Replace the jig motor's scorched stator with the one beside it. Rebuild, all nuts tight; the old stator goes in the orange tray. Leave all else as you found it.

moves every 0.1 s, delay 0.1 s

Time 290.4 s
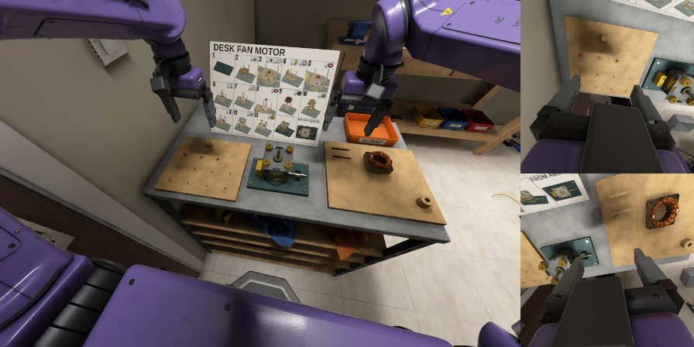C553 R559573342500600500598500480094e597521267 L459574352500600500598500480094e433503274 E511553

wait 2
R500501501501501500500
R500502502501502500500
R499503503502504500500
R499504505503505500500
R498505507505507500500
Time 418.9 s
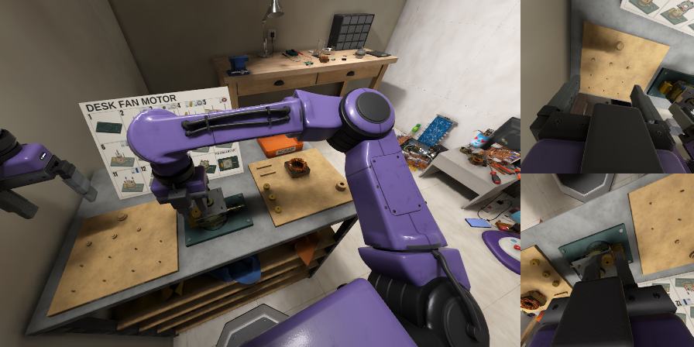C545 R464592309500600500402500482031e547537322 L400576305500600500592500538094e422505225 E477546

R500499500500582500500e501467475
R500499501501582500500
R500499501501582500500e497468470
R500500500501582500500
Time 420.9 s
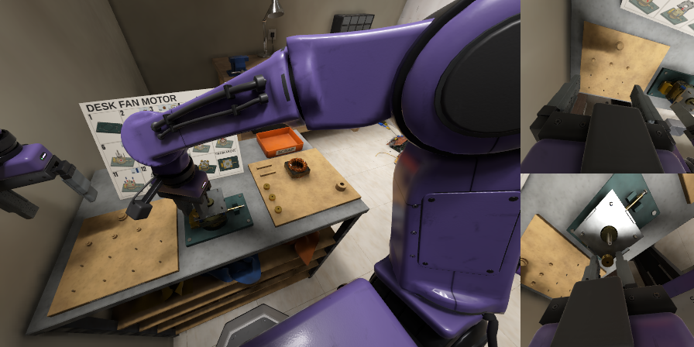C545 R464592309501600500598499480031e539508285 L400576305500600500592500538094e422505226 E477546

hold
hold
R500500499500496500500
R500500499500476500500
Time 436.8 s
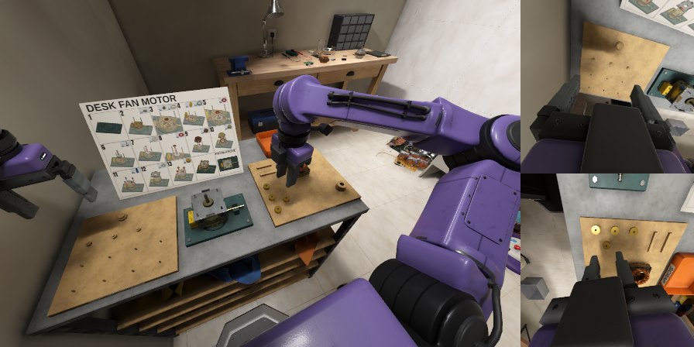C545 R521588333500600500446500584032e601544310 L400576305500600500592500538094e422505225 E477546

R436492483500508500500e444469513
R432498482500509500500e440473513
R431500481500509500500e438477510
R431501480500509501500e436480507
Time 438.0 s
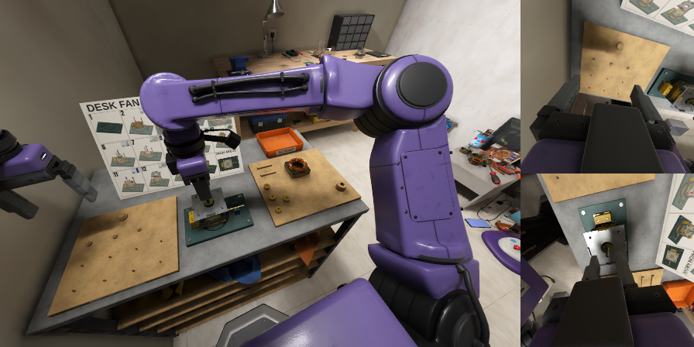C545 R469583319501600500466500594032e553525314 L400576305500600500592500538094e423505226 E477546

hold
hold
R500508500500500500540
R500516500500500500540
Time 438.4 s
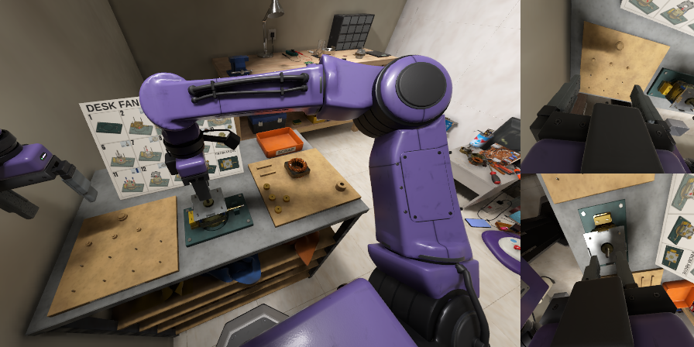C545 R469583319501600500467500594032e552525314 L400576305500600500592500538094e422505225 E477546

R501522500500499500540
R500524500500499501530
R500525500e500511509
R500524499
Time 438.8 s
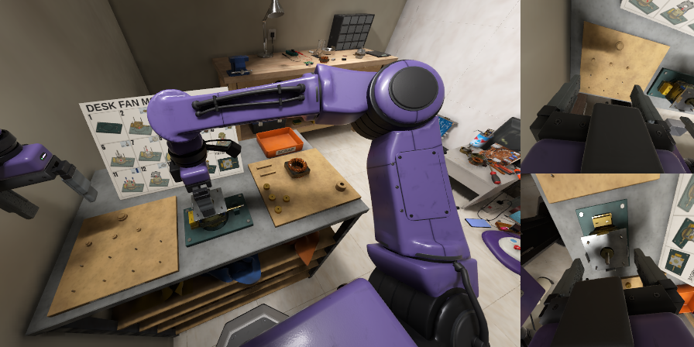C545 R469590319500600500466500594094e552527316 L400576305500600500592500538094e422505225 E477546

R500517500500500500500
hold
hold
hold
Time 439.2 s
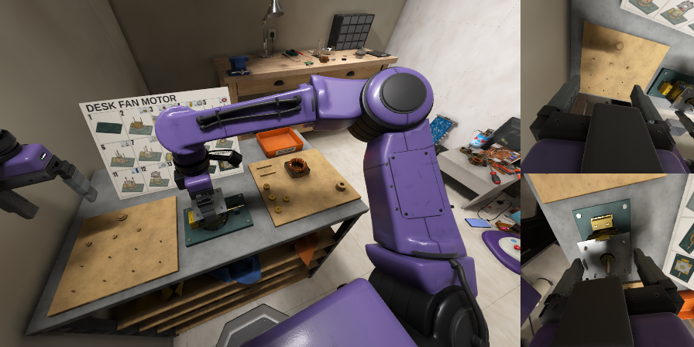C545 R469595319500600500466500594094e552529318 L400576305500600500592500538094e422505225 E477546

hold
R500500500500500500460
R500500500500500500460
R500500500500500500460
R500500500500500500490
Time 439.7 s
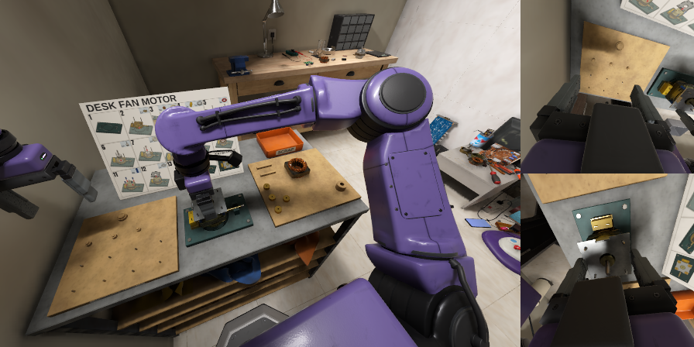C545 R469595319500600500466500594084e552530318 L400576305500600500592500538094e422505225 E477546

R500498500500500500490
R500490500500500500490
R500480500
R500469499
R500463499
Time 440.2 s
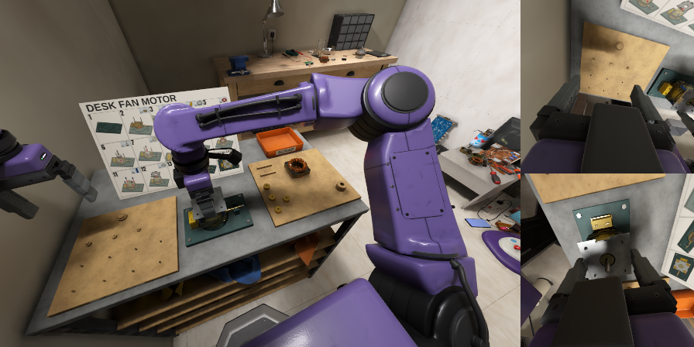C545 R469593319500600500466500594084e552529317 L400576305500600500592500538094e422505225 E477546

R500471499
R500482500
Re501501500
hold
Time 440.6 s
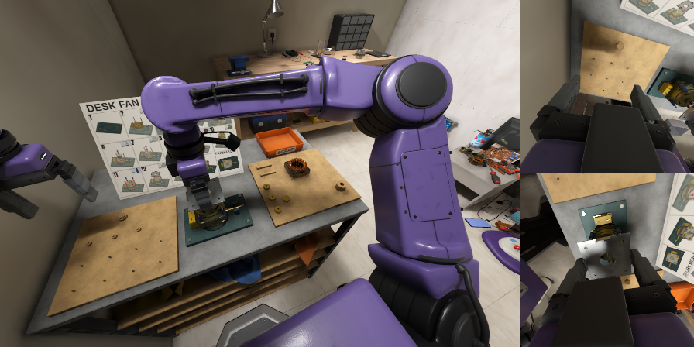C545 R469584319500600500466500594084e552525314 L400576305500600500592500538094e422505226 E477546

hold
hold
R512500513
R523500528
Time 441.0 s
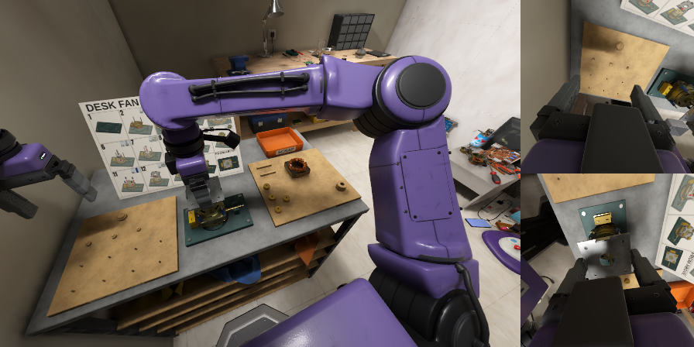C545 R469583319500600500466500594084e552525314 L400576305500600500592500539094e422505225 E477546

R535500543
R542499551e536513510
R545499554e536516510
R546499554
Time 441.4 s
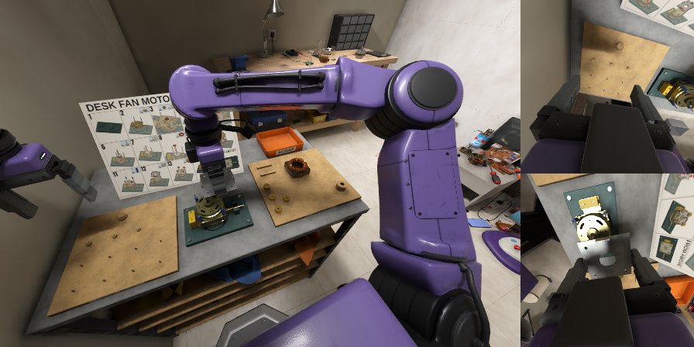C545 R476583328500600500466500594084e560528317 L400576305500600500592500538094e422505225 E477546

R546500555
R546500556
R546500556
R546502555e522517506
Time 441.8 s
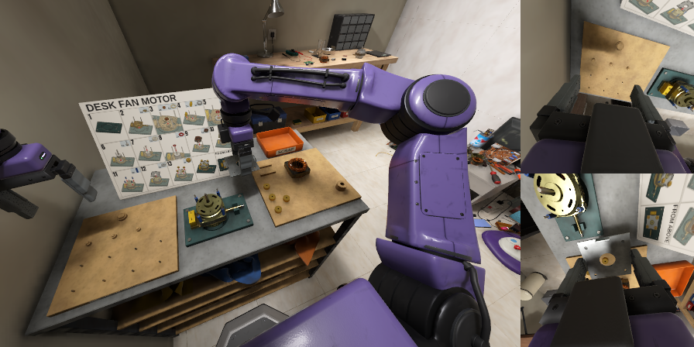C545 R492583347500600500466500594084e571533319 L400576305500600500592500538094e422505225 E477546

R542512551
R537526544
R525544530
R514557517
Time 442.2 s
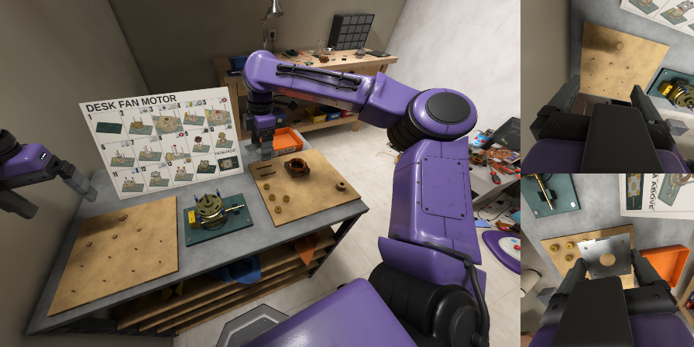C545 R505586363500600500466500594084e577539321 L400576305500600500592500538094e422505225 E477546

R506559506e509526509
R501554501e507525508
R500542499
R500530499
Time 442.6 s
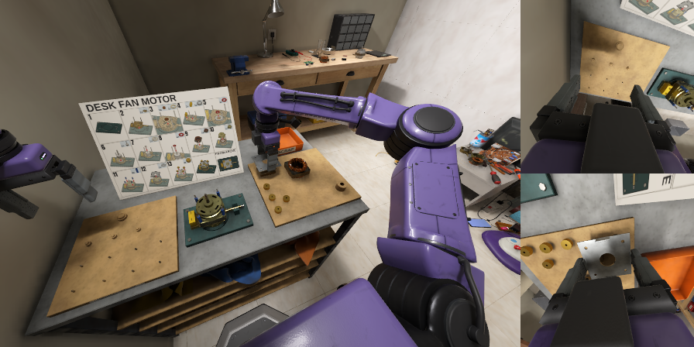C545 R509602367501600500466500594084e580547324 L400576305500600500592500538094e422505225 E477546

R500518499
hold
hold
hold
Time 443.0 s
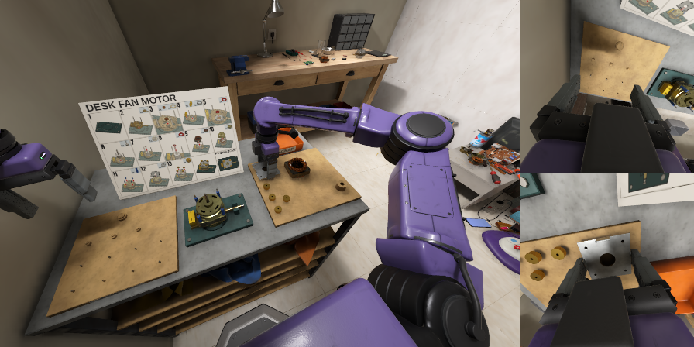C545 R509611367500600500466500594084e581550325 L400576305500600500592500539094e422505225 E477546

hold
R500500500500500500510
hold
hold
hold
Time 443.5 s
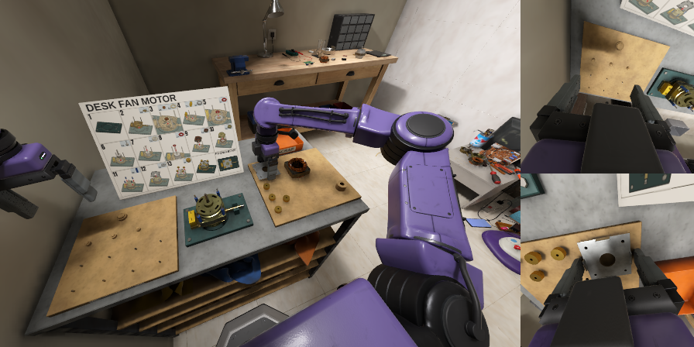C545 R509611367500600500466500594094e581550325 L400576305500600500592500538094e422505225 E477546

R500493500
R500480500500501500500
R500462500500503500500
R500446500500506500500
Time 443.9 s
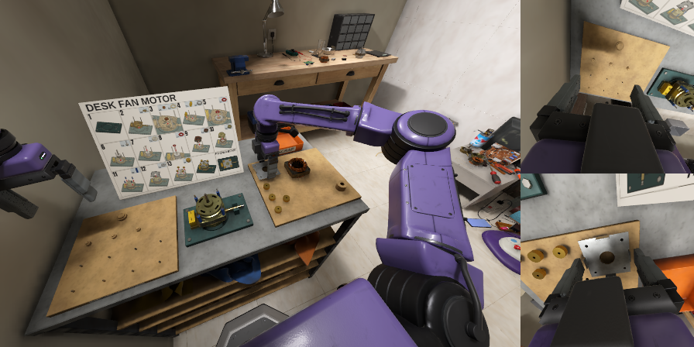C545 R509608367500600500466500594094e581549325 L400576305500600500592500538094e422505225 E477546

R497437495500510500500e494473490
R493435487500514500500e492470488
R486447473500517500500
R477465457500520500500
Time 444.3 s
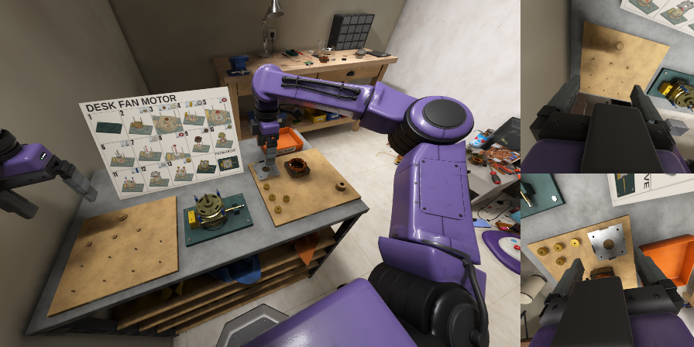C545 R508592366500600500475500597094e579541322 L400576305500600500592500538094e422505225 E477546

R471482445500522500500
R467493438500523500500e490475486
R467498435499523500500e487476486
R466500434499523500500e483476485
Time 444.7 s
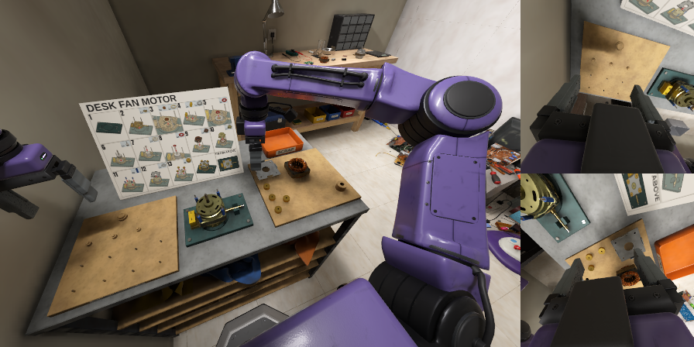C545 R499583349500600501500499600094e577532317 L400576305500600500592500538094e422505226 E477546

R466501434499523500500e480475484
R466501434499523500500e476474482
R467501435499522500500e474475481
R469501439499521500500e473476479
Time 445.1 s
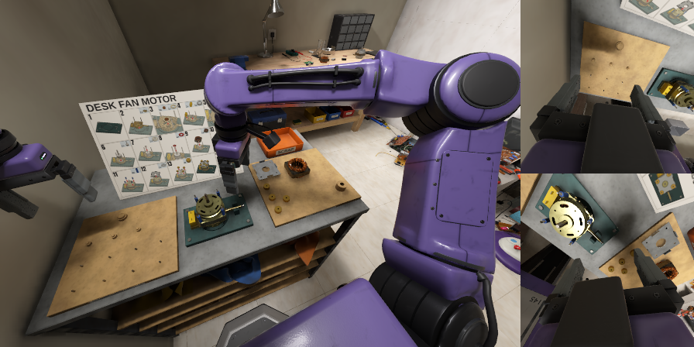C545 R488583329500600501525499597094e571524312 L400576305500600500592500539094e422505225 E477546

R475501451500517500500e478481482
R484501469
hold
R497500495499502501500
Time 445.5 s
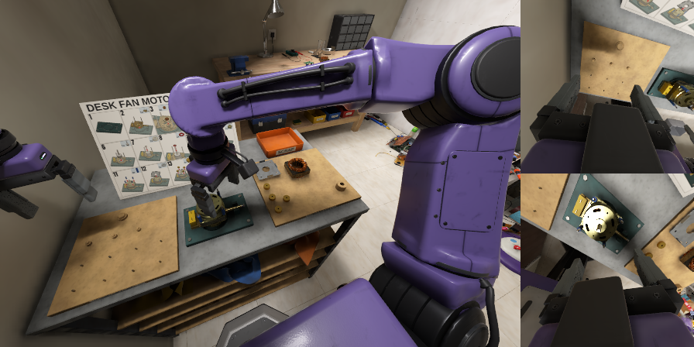C545 R481583315501600501541499591094e563517306 L400576305500600500592500539094e423505226 E477546

hold
hold
hold
hold
R500511500500499500460
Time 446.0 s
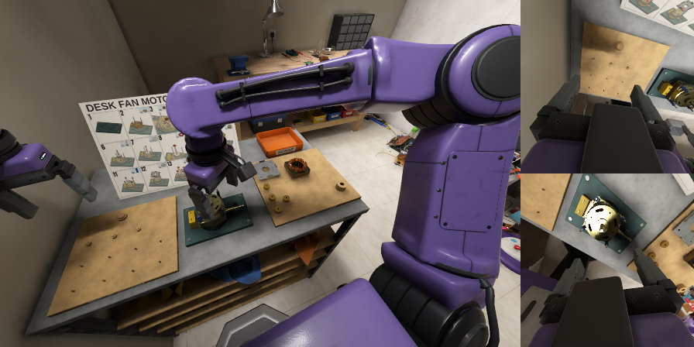C545 R480583313500600500543500591094e563517306 L400576305500600500592500538094e422505225 E477546

R500522501500499500460
R501533500500499500460
R501536500500499500463
R501533500
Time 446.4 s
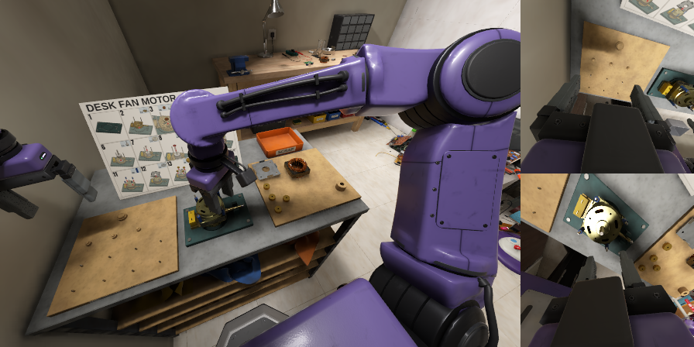C545 R480588314500600500542500591045e562518307 L400576305500600500592500538094e422505225 E477546

R500527500e496508509
R500517500e498506507
hold
R500503500
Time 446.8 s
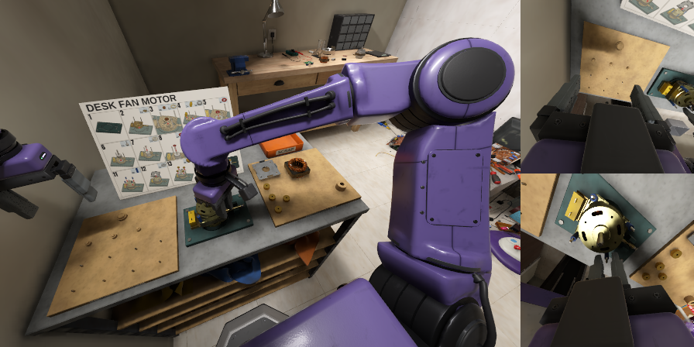C545 R480597314500600500541500591018e561521310 L400576305500600500592500538094e422505225 E477546

hold
hold
hold
R500500500500500500482
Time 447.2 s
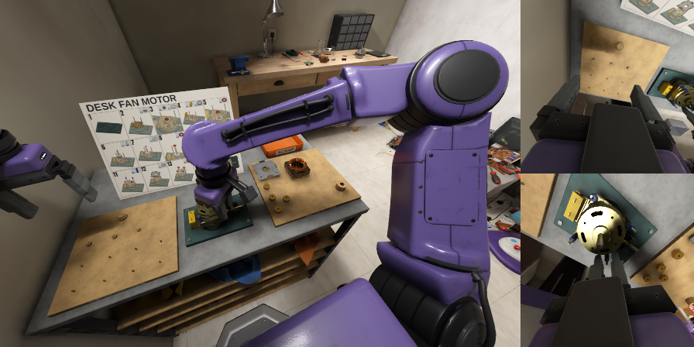C545 R480599314500600500541500591018e561521310 L400576305500600500592500538094e422505225 E477546

hold
hold
hold
R500494500
R500482500
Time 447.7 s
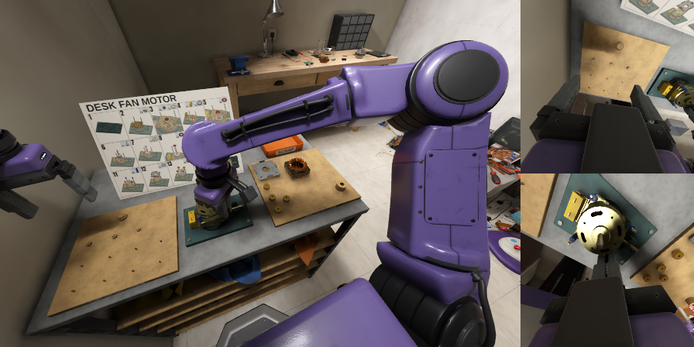C545 R480599314500600500541500591007e561521310 L400576305500600500592500538094e422505225 E477546

R500469500
R500460500
R509461506e514494491
R524470518e526500496
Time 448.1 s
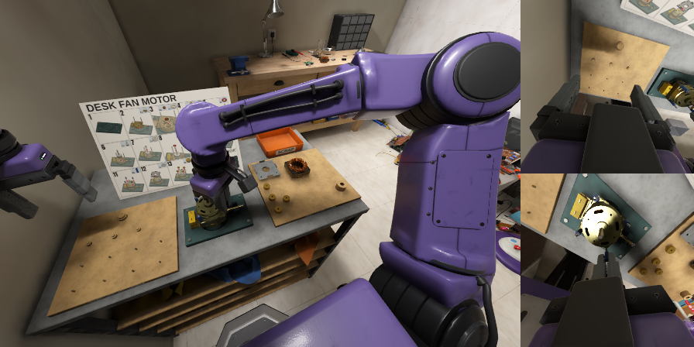C545 R480589314500600500541500591007e562519308 L400576305500600500592500538094e422505225 E477546

R540482529e539508501
R550491537e546513503
R555497540e548517502
R557500541e547520501
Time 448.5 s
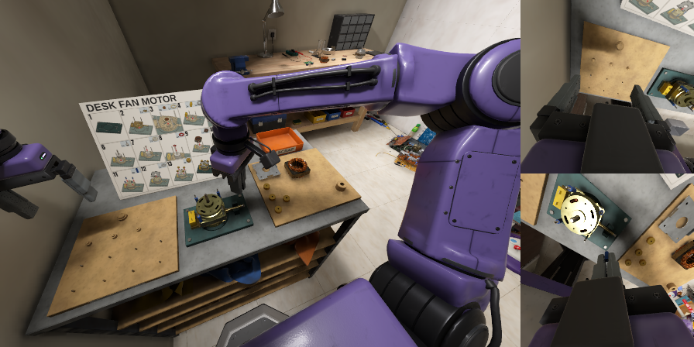C545 R492583322499600500541501591007e572520307 L400576305500600500592500538094e422505225 E477546

R557500541e546522500
R557501541e543523498
R555508540e539525499
R550520536e535528501
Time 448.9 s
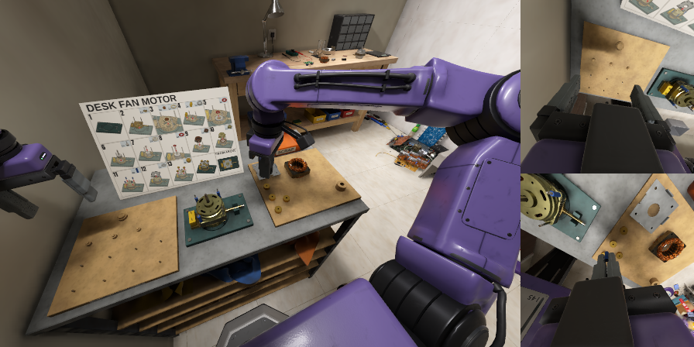C545 R507583334499600500541501591007e588527307 L400576305500600500592500538094e422505225 E477546

R539536528e528530505
R524551518e519529509
R512558509e511526511
R504556503e505521511
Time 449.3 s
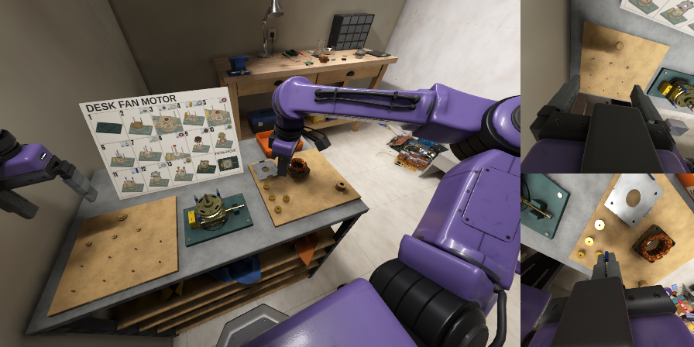C545 R521594344500600499541501591007e597536308 L400576305500600500592500538094e422505225 E477546

R501547500e503517509
R500535499
R500523499
hold
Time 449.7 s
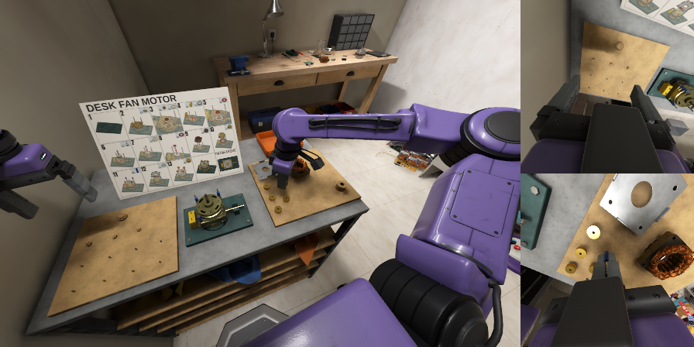C545 R522609344500600500541500591007e598542312 L400576305500600500592500538094e422505225 E477546

R500506500
hold
hold
hold
R500500500500500500511
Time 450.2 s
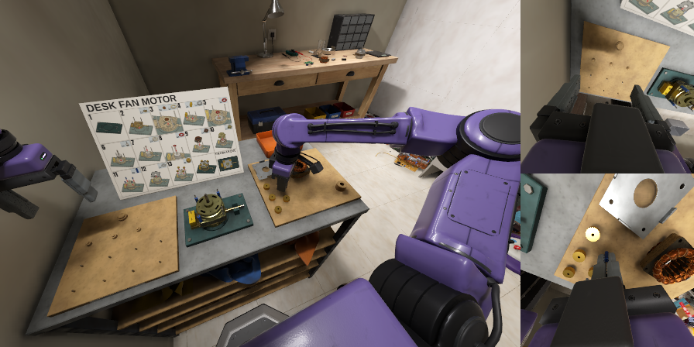C545 R522611344500600500541500591007e598543312 L400576305500600500592500538094e422505225 E477546

hold
hold
hold
R500492500
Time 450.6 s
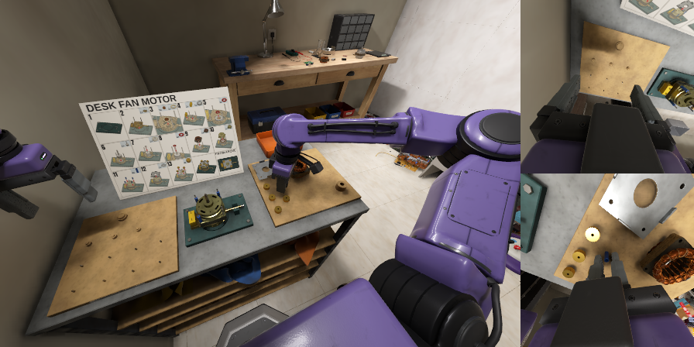C545 R522611344500600500541500591018e598543312 L400576305500600500592500538094e422505225 E477546

R500478500
R500460500
R500443500e498481488
R493437497e491476489
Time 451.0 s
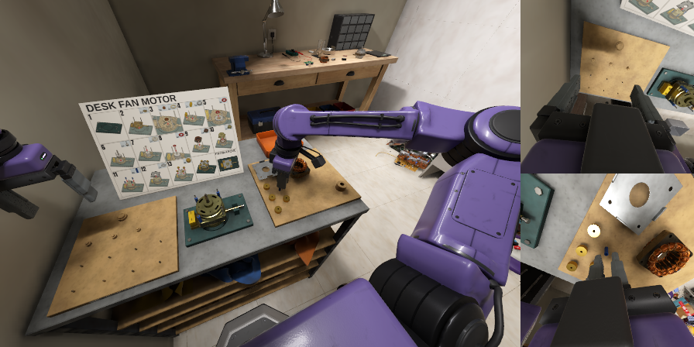C545 R522604344500600500541500591018e598541311 L400576305500600500592500538094e422505225 E477546

R480438493e480471492
R463452488e467468498
R447470483e455469503
R435486479e446472507
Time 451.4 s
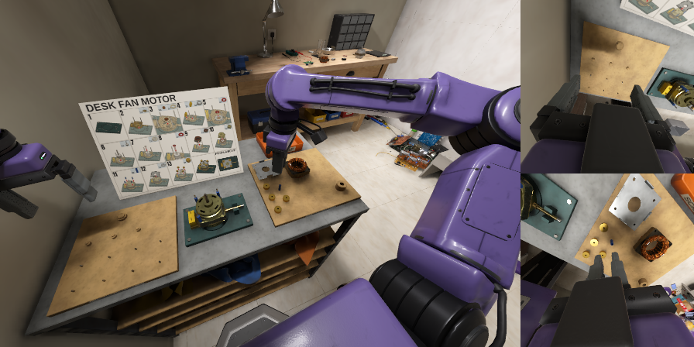C545 R515585342500600500541500591018e593532308 L400576305500600500592500539094e422505225 E477546

R430495477e441477508
R428499476e438482507
R427501476e436486505
R427501476e435490502
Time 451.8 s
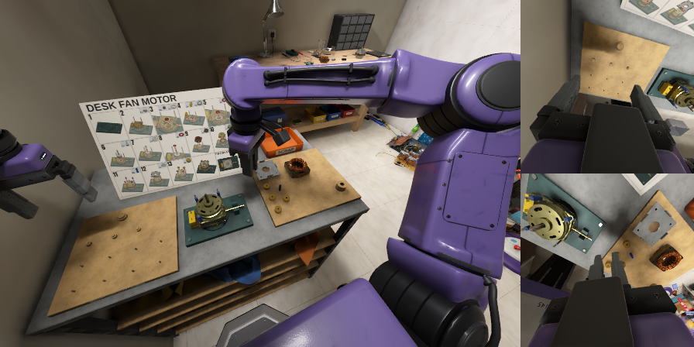C545 R494583335501600500541500591018e576524310 L400576305500600500592500538094e422505225 E477546

R427501476e434494499
R427502477e433498497
R427504477e433503494
R439515480e443507496
